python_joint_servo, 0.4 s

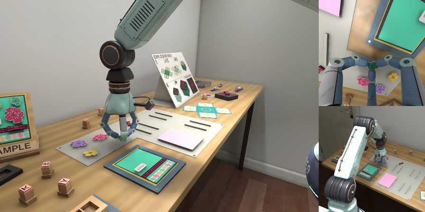R joints -5 49 81 -1 43 -66, 569 53 26, -1 0 -100, 31 95 0, 21, tips 0 -19 132, 16 9 132, -16 9 132. Torso joints 286. Base. Camera 247 502 308, 38 -87 -31, -91 -41 2
arm.servo_j([-0.089, 0.860, 1.410, -0.015, 0.752, -1.156])
arm.gripper.move(0.021)
arm.move_thumb(0.000, -0.019, 0.132)
arm.move_index(0.016, 0.009, 0.132)
arm.move_middle(-0.016, 0.009, 0.132)
torso.move(0.286)
base.move(0.000, 0.000, 0.000)

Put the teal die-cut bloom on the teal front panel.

arm.servo_j([-0.102, 0.820, 1.501, -0.018, 0.701, -0.852])
arm.gripper.move(0.018)
arm.move_index(0.014, 0.008, 0.131)
arm.move_middle(-0.015, 0.008, 0.131)
